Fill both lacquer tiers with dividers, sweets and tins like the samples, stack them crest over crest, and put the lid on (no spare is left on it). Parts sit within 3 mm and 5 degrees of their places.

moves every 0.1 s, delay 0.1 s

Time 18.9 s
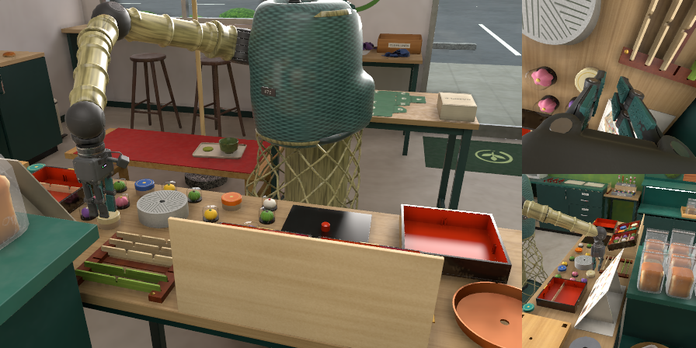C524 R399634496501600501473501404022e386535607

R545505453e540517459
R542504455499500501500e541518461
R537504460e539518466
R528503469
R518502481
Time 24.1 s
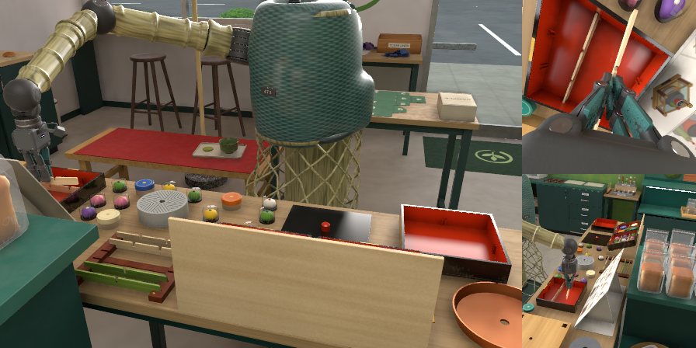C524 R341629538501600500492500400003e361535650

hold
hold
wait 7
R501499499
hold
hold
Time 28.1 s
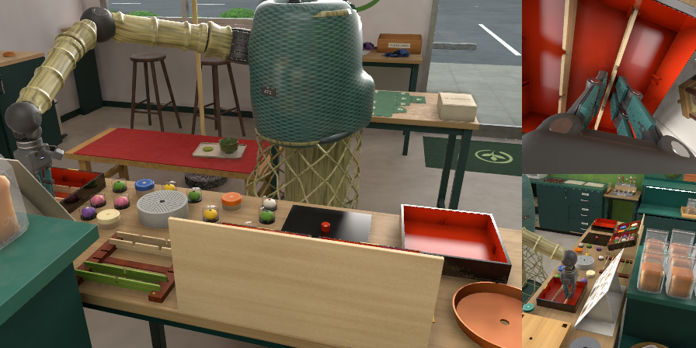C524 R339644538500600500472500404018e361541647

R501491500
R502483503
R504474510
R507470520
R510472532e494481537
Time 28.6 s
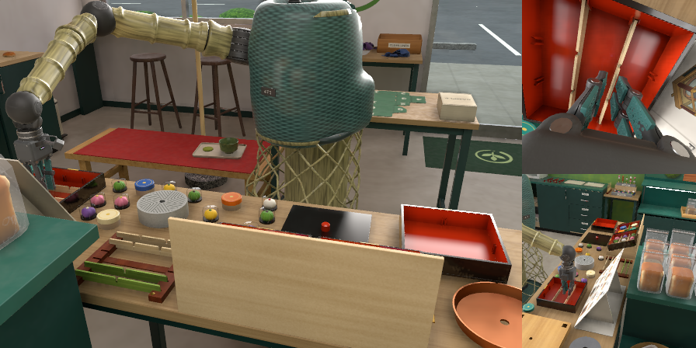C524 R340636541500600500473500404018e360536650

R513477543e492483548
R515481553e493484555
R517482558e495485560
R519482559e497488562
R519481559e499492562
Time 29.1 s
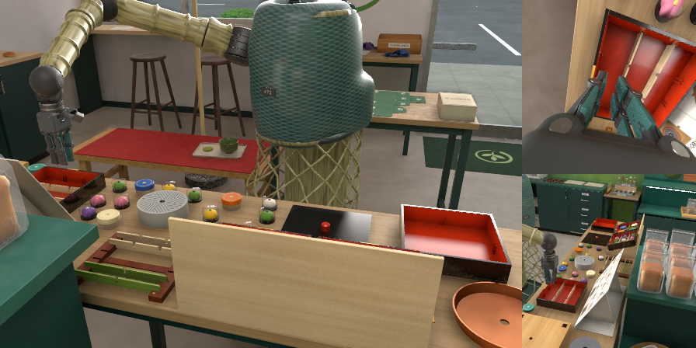C524 R348625567500600499473499404018e357527676

R518483559e500499563
R518483559e502504564
R518483560
R518483557
R516485551
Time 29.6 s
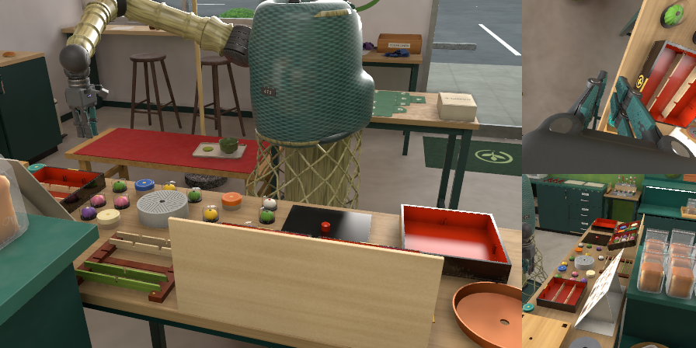C524 R357616598499600499473499404018e358526711

R513488541e507517545
R508492528
R504495515
R502498506
hold
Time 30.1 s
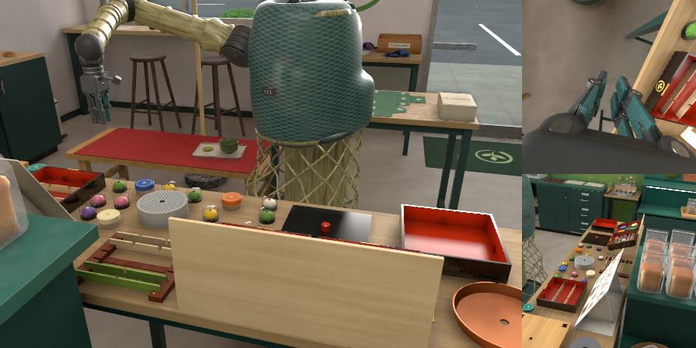C524 R362611614500600499473499404018e362533733

hold
hold
B501500505
B504500516
B508500531
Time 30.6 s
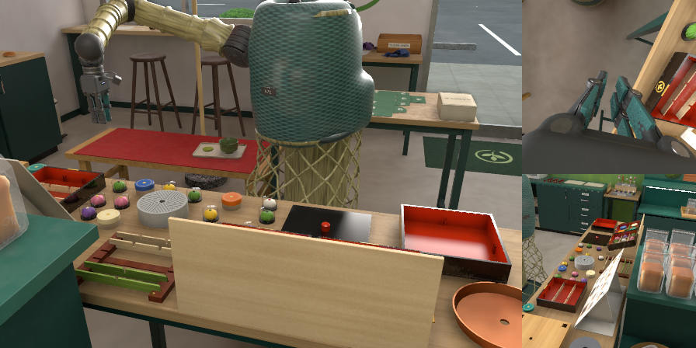C524 R362611613500600500474500404018e361533732

R501501496 B511500544
B514501554
B516501563
R501499499 B518501569
B519501574
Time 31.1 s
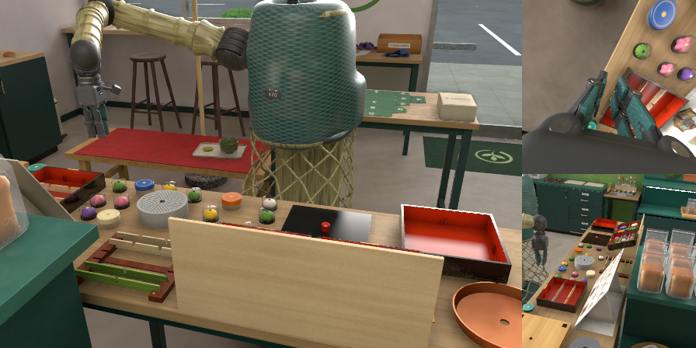C524 R373611575500600500492500400018e350533696

B520501576
R502500499 B519501575
B518501571
B516501564
B515501555
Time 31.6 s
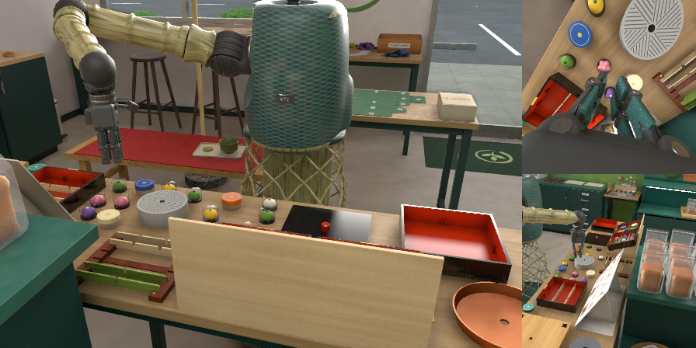C524 R400611525500600500520500402018e345532636

R500499502 B512501544
B508500531
B504500517
R499498503 B502500509
B501500513
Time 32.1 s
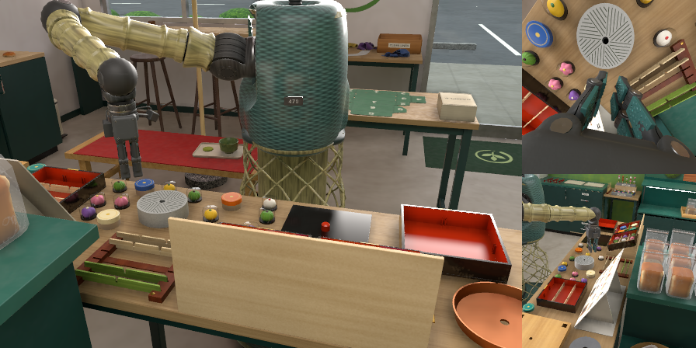C524 R416611507500600500532500405018e349532604

B501500525
R502500498 B502500540
B503500553
R503499499 B503500562
R502500499 B503501569
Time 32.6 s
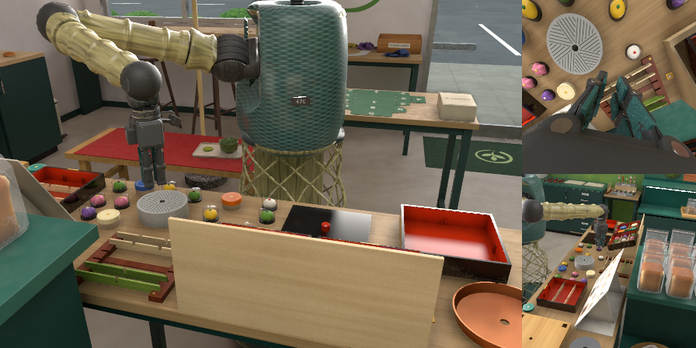C524 R437611492500600500544500410018e355533583

B504501573
B504501573
B504501570
B503501565
B503501555
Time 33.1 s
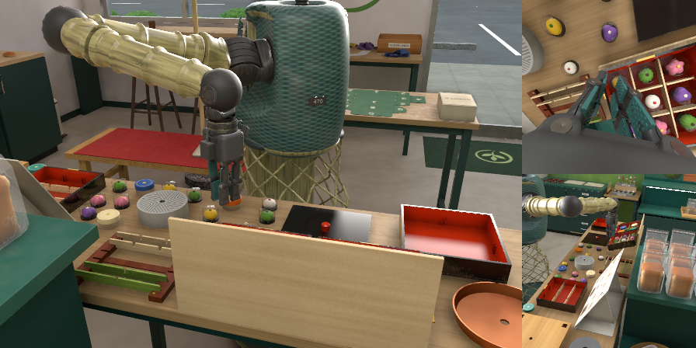C524 R482611471500600500566500425018e379532538

B502500543
R499499501 B502500529
B501500515
R498499501
hold
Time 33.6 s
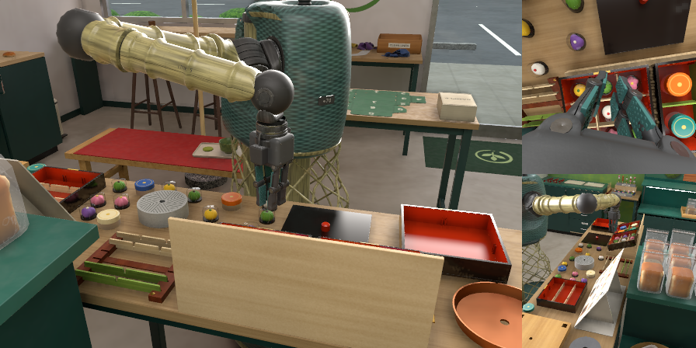C524 R503611466500600500575500433018e396532517

hold
hold
R496501503
R488503508500500500504
R477506515
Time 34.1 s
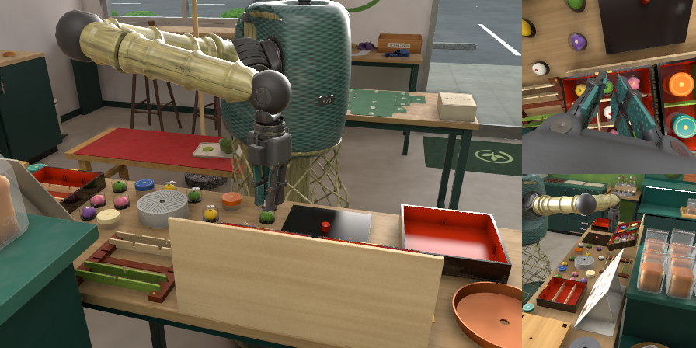C524 R501611467500600500575500433018e395533518

R468510521500502501500
R460512524498508502500
R455513526497513504500
R449515524495521507500
R445516519494530511500
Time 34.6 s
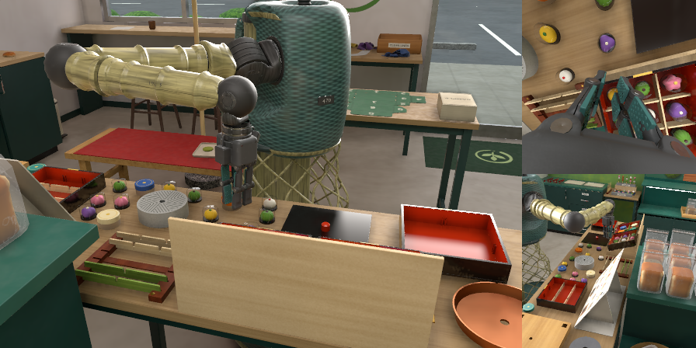C524 R481617479496600497565500424022e378553533

R441516512494536513500
R439516505495537515500
R440517499497538516500
R443518495499538516500
R452520495500533514500
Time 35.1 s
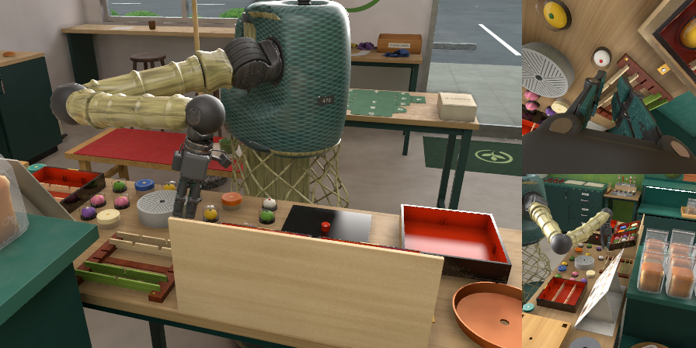C524 R449626482471596499504500400022e368582551

R464522496501526512500
R478520498501516508500
R490514499501508504500
R497507500500503502500
R500502500
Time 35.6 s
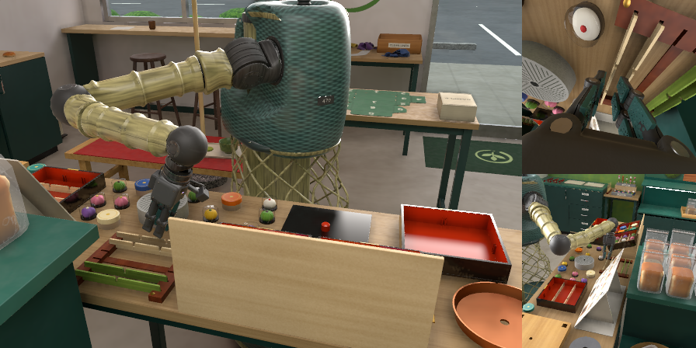C524 R435636480460591513470501405022e368583552

hold
R501500501
hold
hold
hold
hold
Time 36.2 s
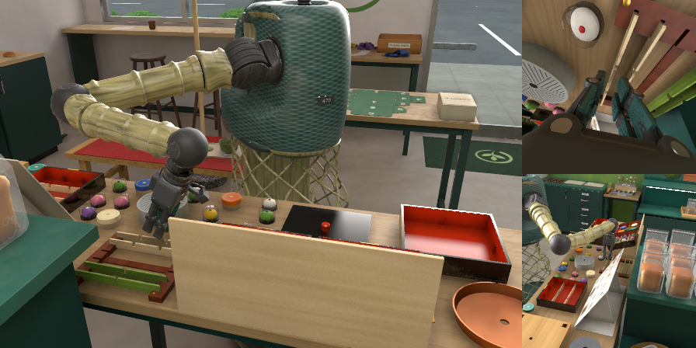C524 R435637480460591512470500405022e368583552

hold
R501499500
hold
hold
R501500500
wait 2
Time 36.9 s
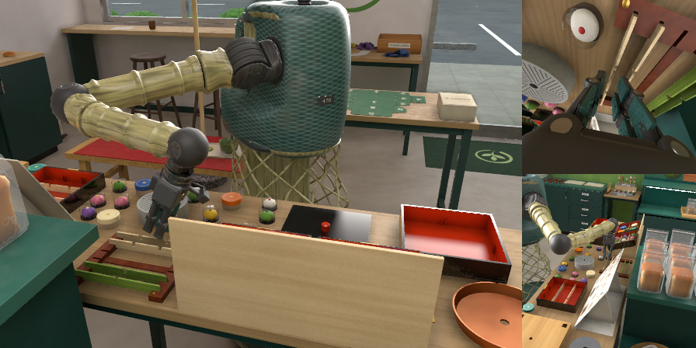C524 R435637480460591512470500404022e368583552

R501500500
R502502499500499500500
R503506498
R504509498500499500500
R503512499
R501513500
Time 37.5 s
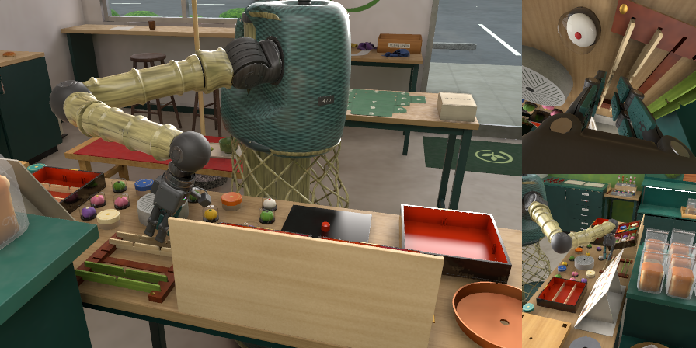C524 R437639479460591512472500404022e368580550

R500511500
R500508501500500500478
R501504501
hold
hold
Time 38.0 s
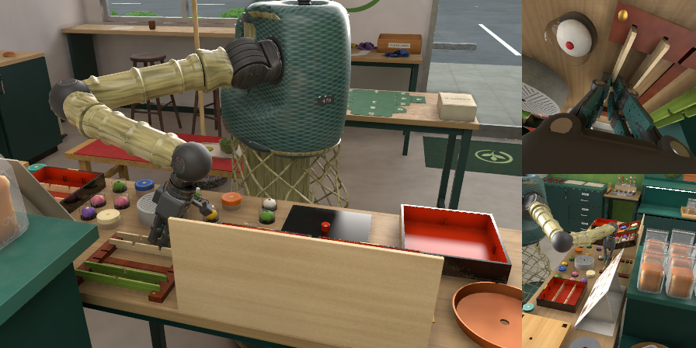C524 R437645479459591512472500404003e369579549

hold
R500494500
R501487500
R501475500
R501463500
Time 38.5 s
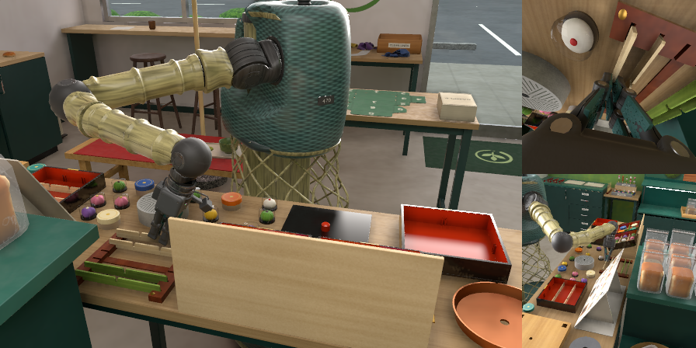C524 R437639479460591512472500404003e368580550

R504462499
R508468498
R512473497e505478486
R521475495e508468479
R534476492e516457468
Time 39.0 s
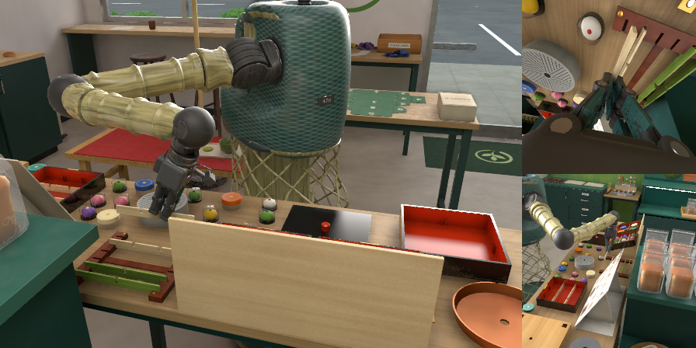C524 R441624478459591512472500404003e369576547

R546479488e525449459
R554483486e535444454
R558485485e541445454
R560485485e546450456
R560486484e549456459
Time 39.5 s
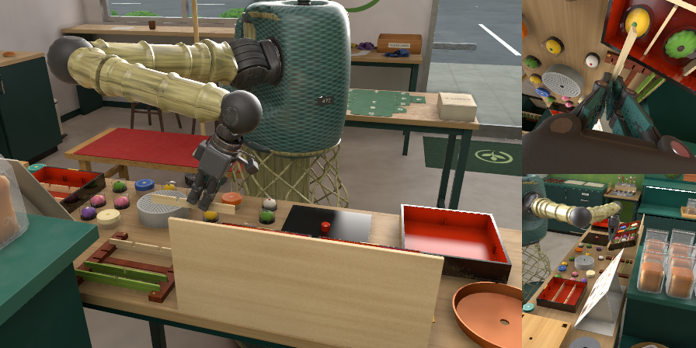C524 R467614471459590512472500404003e385548525

R560487483e551462462
R559487483e553467465
R561486484e555471468
R562486484499499498500e554475472
R561486484498497497500e551480476
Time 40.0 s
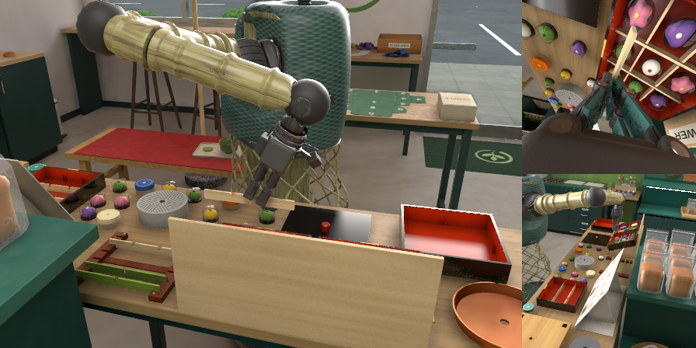C524 R499607463459590512472500404003e413528505

R560486483498491493500e541487482
R559487483498484487500e529493488
R560487483498477481500e517500492
R561486483499472477500e509505493
R562486483502470475500e508511492
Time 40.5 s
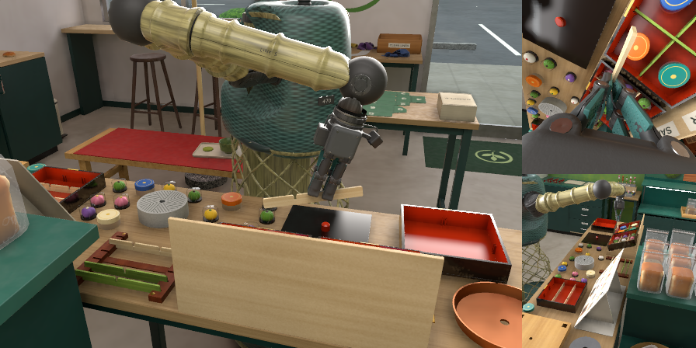C524 R532600454477597501500501400003e434521495

R561486482504470475500e509515490
R561487483507469475500e515520487
R561486484509469476500e523522484
R561486484511470478500e533525481
R561486484514470480500e547528478
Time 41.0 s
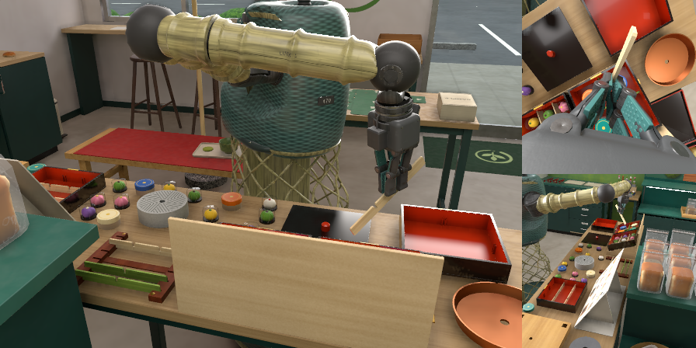C524 R565592446517598513554502416003e444529489

R558489485516470481500e557531478
R554493486518470483500e568533480
R543502489519472486500e570534485
R532513492518474489500e569535490
R519525496514480493500e554536494
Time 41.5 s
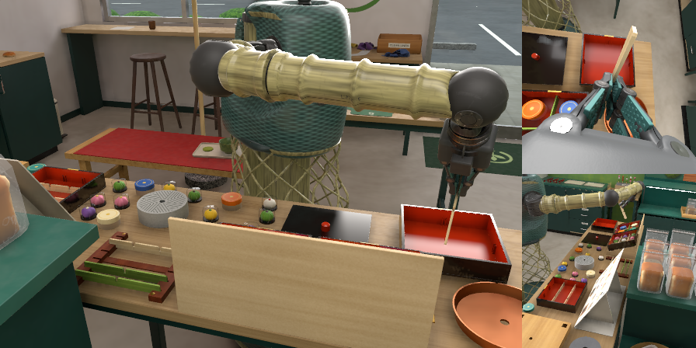C524 R592589439525580555590501456003e476545478

R508533498509487496500e534531497
R501530500505493498500e516521499
R499520500
R500510500
hold
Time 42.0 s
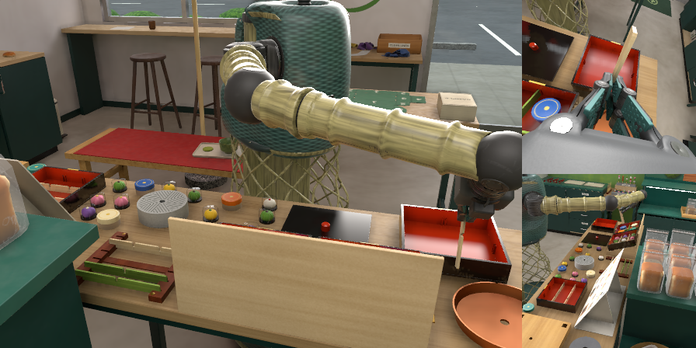C524 R596603438519570568596501473003e493558476

R500501500
R498500500
hold
hold
hold
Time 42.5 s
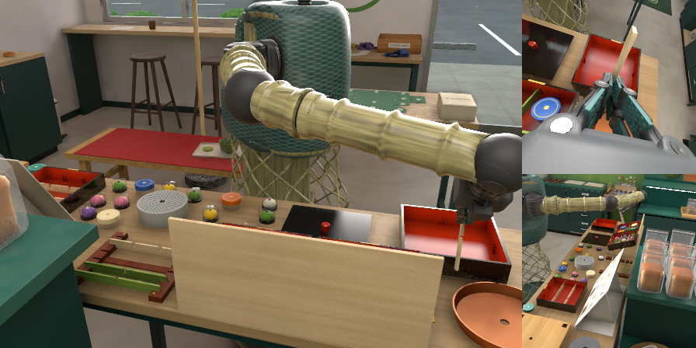C524 R595603438519571568596500473003e493558476

R503500506504500499500
R506501512509499497500
R510502520516499495500
R512502525521500494500
R510504523519500495500
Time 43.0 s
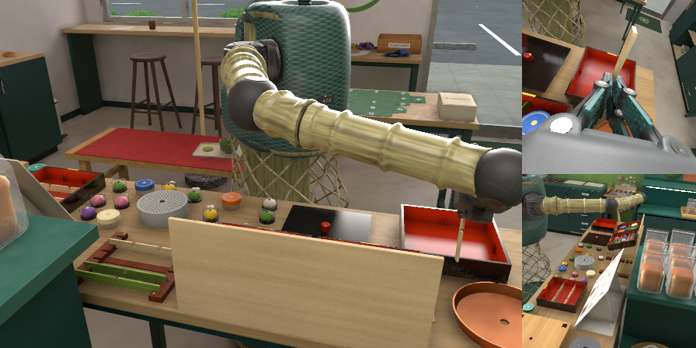C524 R599604444522558579596500474003e494563476

R507507516514499496500
R503511507507499498500
R501514500503500500500
R500514498
R500512499
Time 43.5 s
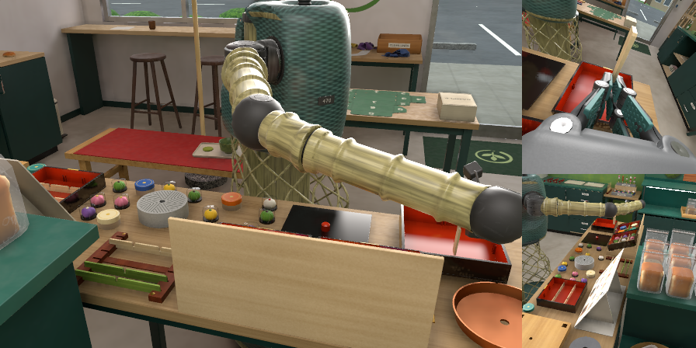C524 R601609449523542588597500474003e496573476

R500508500
R500505500
R500503500
hold
hold
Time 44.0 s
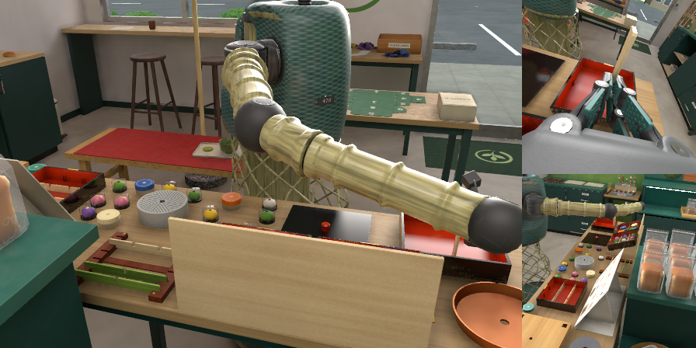C524 R601613449523542588597500474003e497575477

hold
R500502501
R500505501
R500508500
R500509500e502508500
R501508500
